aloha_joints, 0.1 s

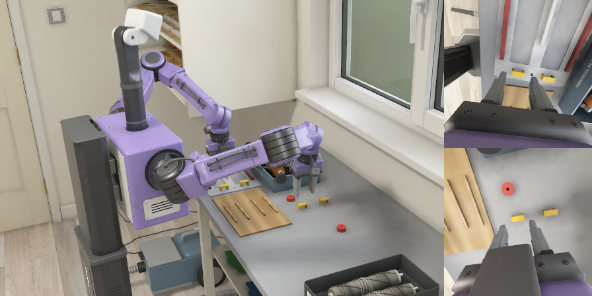R joints 116 34 54 93 -41 -74 -17, 543 -138 75, 2 17 -99, 99 -13 0, 44. L joints 130 42 50 129 -51 -76 -3, 378 138 76, 0 0 -100, 99 -13 0, 45. Torso joints 672. Base. Camera -385 -1545 964, 38 84 -40, 90 -44 -6
[2.264, 0.725, 0.875, 2.243, -0.888, -1.334, -0.055, 0.48, 2.028, 0.601, 0.949, 1.619, -0.724, -1.284, -0.298, 0.47, 0.672, 0.000, 0.000, 0.000]

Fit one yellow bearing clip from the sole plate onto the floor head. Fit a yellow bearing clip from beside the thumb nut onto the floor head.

[2.166, 0.703, 0.845, 2.235, -1.031, -1.257, -0.032, 0.48, 1.958, 0.585, 0.921, 1.609, -0.800, -1.189, -0.315, 0.47, 0.672, 0.000, 0.000, 0.000]
